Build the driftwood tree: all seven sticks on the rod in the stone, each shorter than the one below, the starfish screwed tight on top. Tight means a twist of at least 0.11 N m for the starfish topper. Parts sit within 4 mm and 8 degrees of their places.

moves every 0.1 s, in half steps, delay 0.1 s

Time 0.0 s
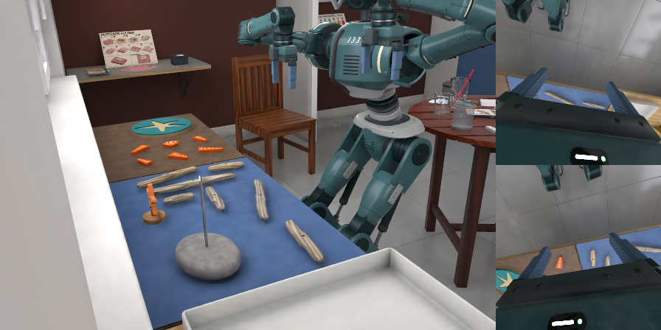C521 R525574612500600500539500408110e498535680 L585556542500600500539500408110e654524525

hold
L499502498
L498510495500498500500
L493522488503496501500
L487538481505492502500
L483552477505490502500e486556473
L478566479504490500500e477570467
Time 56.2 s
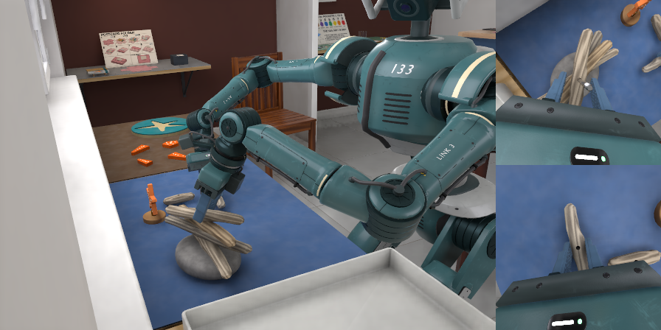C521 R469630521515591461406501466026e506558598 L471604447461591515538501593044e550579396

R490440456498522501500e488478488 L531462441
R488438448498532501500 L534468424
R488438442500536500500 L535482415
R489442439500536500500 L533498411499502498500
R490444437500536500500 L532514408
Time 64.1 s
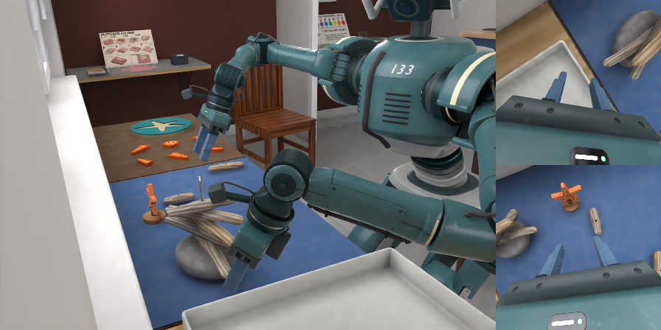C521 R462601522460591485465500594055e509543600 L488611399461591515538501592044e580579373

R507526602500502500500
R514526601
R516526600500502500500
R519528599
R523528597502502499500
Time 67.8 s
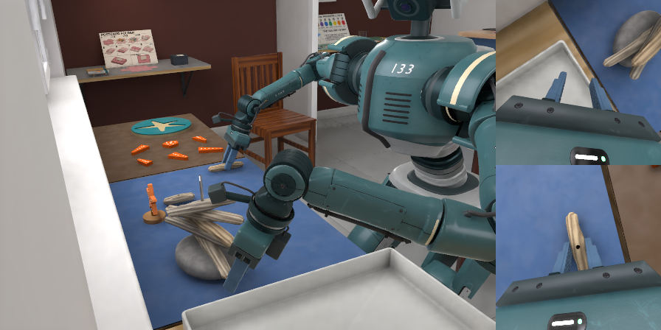C521 R474634581460591486468500595025e558561623 L488611399461591515538501592044e580579373

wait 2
R501490497
R501478493
R501460478500496500500
R500446461500492500500e493502499
R500438441500484500500e481504497
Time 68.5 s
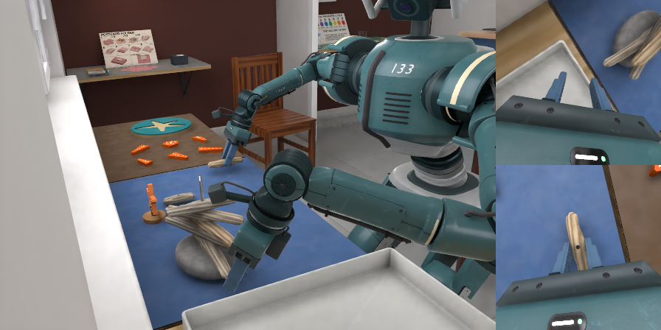C521 R474627577460591485466500594025e558561623 L488611399461591515538501592044e580579373

R502436425500478500500
R504438415499476498500
R503440411499476498500
R504444409500476500500
R503448407500474500500
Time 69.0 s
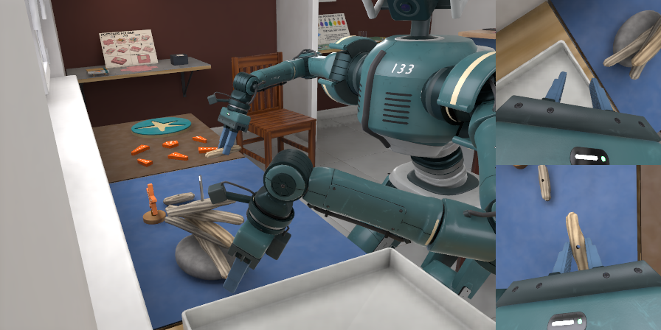C521 R475610555465591478447500585025e545557622 L487611399461591515538501592044e580579373

R502450405498474501500
R504452404498476501500
R506454404500476500500
R505456402500476500500
R502458401500474500500e423454449
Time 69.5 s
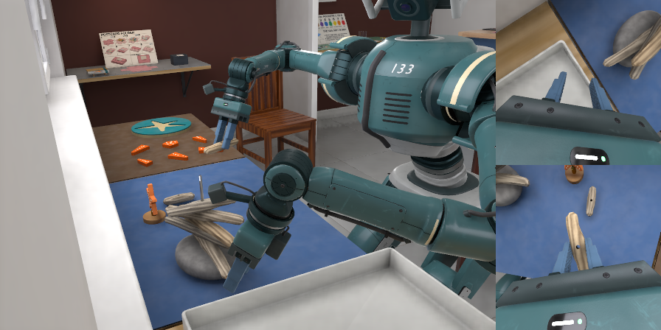C521 R475598529471591470429500570025e524548613 L488611399461591515538501592044e580579373

R505460402498474501500e428454440
R505462402498476501500e433456438
R506466399498476501500e437458431
R504468400500476500500e441456421
R503468398500474500500
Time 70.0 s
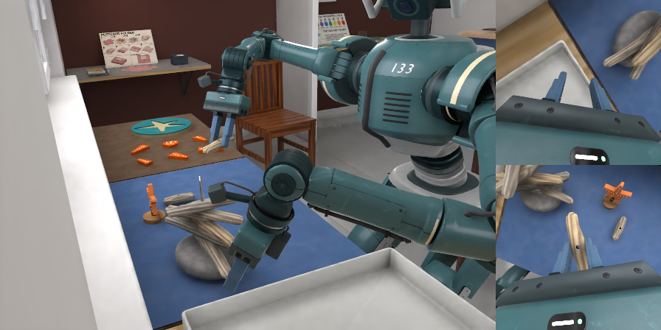C521 R476588503478591464415500552025e506536595 L488611399461591515538501592044e580579373

R505468397498474501500
R506472399497476499500
R506476399498476501500
R505478397500476500500e469478409
R507482396500476500500e473482405
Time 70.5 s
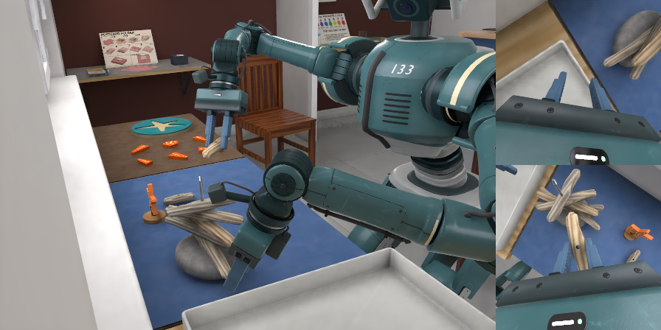C521 R477581476487591460405500531025e495529571 L487611399461591515538501592044e580579373

R506484399498476501500e479492407
R504492409498478501500e485500417
R504500424498482501500
R504506448498488501500
R502510471500492500500
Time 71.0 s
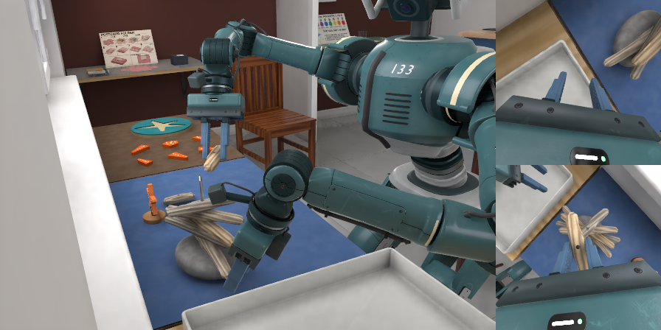C521 R477580454494591458401500514025e491529551 L488611399461591515538501592044e580579373

hold
R499502498
R500500500498500501500
hold
hold
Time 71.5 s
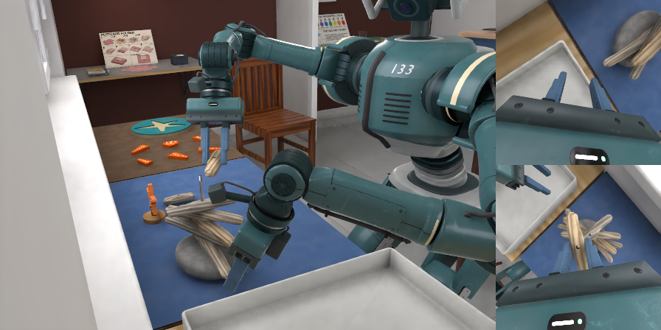C521 R477581452494590458401500512025e490530550 L487611399461591515538501592044e580579373

R492500497
R484500494
R475502489
R469502485
R472504486
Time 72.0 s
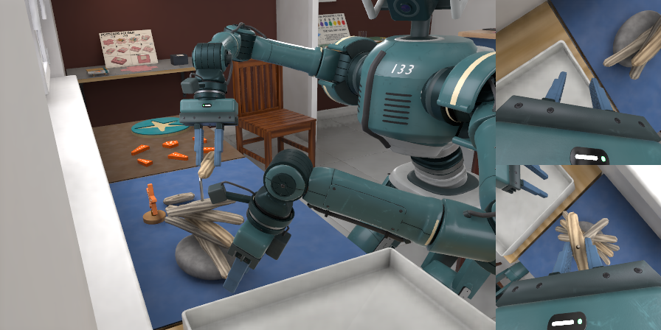C521 R473581450495590458401500512025e490531547 L488611399461591515538501592044e580579373

R480504489
R489506496
R497508499
R500514500
R500518500
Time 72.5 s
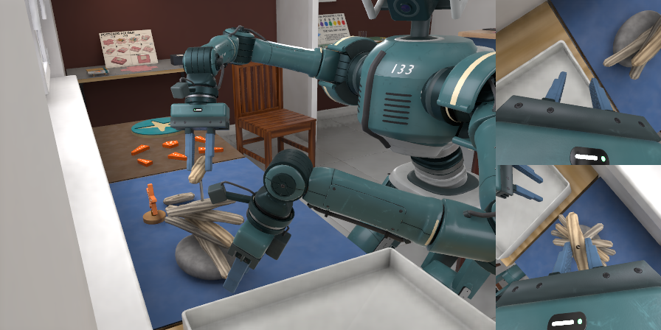C521 R470583449494590458401500512025e489533545 L488611399461591515538501592044e580579373

R500520500
R500518500
hold
R500504500
hold
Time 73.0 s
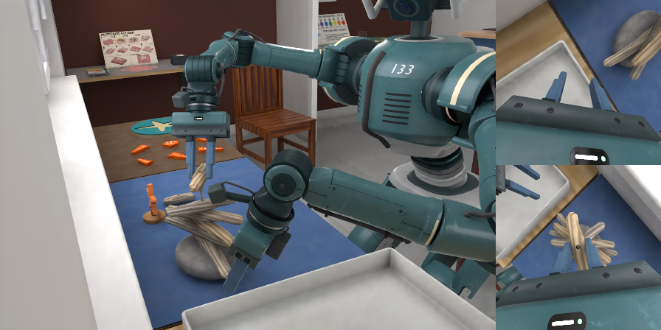C521 R470587449494590458401500512025e489534545 L488611399461591515538501592044e580579373

hold
R500508500
R500518500
R500530500
R500536500
R500536500
